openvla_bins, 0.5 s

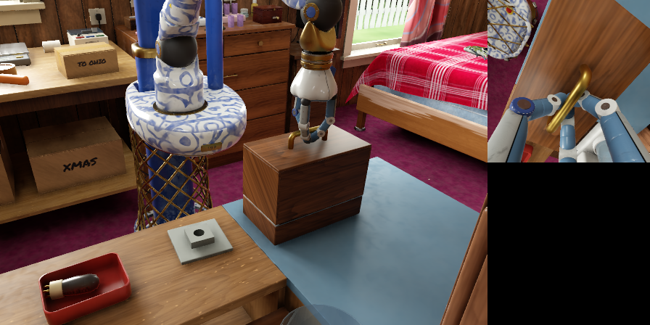R 138 -55 852, -1 88 48, 50 42 -76, 0, tips 0 -9 144, 6 1 145, -4 0 146. Base. Camera 563, 1 -88 -48

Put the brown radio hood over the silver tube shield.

127 132 130 128 128 128 32 128 117 135 140 135 139 115 135 140 128 128 128
